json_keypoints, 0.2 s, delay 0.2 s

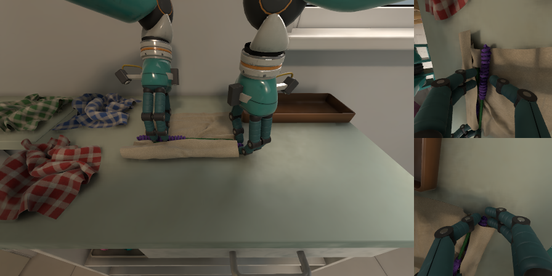R 436 -79 819, 1 0 -100, -93 -38 -1, 8, tips 0 -12 145, 12 12 146, -12 15 146. L 460 101 825, -47 1 -88, 88 -1 -47, 22, tips 0 20 145, 12 -19 147, -12 -19 147. Base. Head 0 42. Camera 191 0 1049, 74 0 -67, 0 -100 0
{"right": {"points": [434.1, -78.6, 938.8, 448.7, -73.1, 819.0, 422.5, -83.9, 818.6], "thumb": [0.0, -12.1, 144.8], "index": [11.5, 11.5, 146.1], "middle": [-11.5, 15.1, 146.5]}, "left": {"points": [516.1, 100.2, 931.4, 478.8, 100.7, 815.5, 441.6, 101.2, 835.0], "thumb": [0.0, 20.1, 145.2], "index": [11.5, -18.9, 147.0], "middle": [-11.5, -19.2, 146.6]}, "base": [0.0, 0.0, 0.000], "head": [-0.002, 0.733]}

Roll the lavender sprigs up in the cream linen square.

{"right": {"points": [434.0, -87.0, 938.4, 444.7, -83.1, 818.5, 426.2, -90.6, 818.3], "thumb": [0.0, -9.2, 143.8], "index": [11.5, 10.9, 145.6], "middle": [-11.5, 11.6, 145.5]}, "left": {"points": [515.8, 100.4, 928.7, 480.7, 101.0, 811.5, 438.4, 101.5, 834.0], "thumb": [0.0, 26.1, 146.8], "index": [11.5, -18.7, 146.7], "middle": [-11.5, -18.8, 146.2]}}
